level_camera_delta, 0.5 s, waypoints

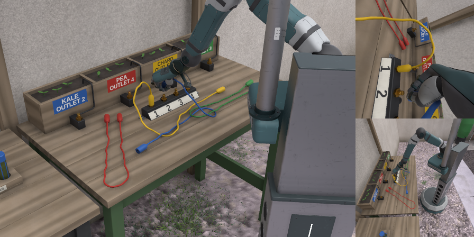R -49 837 1560, 4 86 50, -100 0 8, 1, tips 16 37 123, 21 46 123, 4 61 127. Base. Camera 1783, 1 53 85, 100 -1 0

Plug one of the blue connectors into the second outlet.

R504524498501499500499t502521492i499492496m500487495 B500500500
